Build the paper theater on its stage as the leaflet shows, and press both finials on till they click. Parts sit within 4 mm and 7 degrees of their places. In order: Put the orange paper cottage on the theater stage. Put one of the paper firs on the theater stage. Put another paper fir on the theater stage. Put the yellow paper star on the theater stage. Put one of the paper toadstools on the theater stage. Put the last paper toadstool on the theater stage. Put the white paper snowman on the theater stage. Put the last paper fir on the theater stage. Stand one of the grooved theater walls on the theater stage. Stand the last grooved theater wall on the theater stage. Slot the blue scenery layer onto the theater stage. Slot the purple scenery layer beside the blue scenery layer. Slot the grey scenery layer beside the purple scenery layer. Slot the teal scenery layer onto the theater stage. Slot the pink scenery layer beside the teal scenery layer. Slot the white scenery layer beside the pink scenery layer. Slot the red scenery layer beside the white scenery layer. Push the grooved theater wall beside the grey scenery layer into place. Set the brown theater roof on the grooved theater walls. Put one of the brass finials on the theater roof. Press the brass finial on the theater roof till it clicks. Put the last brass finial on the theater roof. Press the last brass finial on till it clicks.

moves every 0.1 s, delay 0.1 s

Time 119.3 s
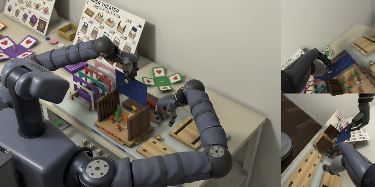C539 R522769544500600500426500567028t515525625i524568626m506568625r490540566l478539559e552724452 L488751592504600506429507430000t516459625i524446625m507447626r490457556l478458551e395735586

L500504500
L500509500
L500517500
L500524500500501501500e496509500
L500529500
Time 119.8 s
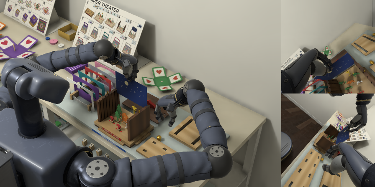C539 R522769544500600500426500567028t515525625i524568626m506568625r490540566l478539559e552724452 L488755592504600506429507430000t516459625i524446625m507447626r490457556l478458551e394737586

L500529500
L500530499
L499529499
L499526499
L500521500
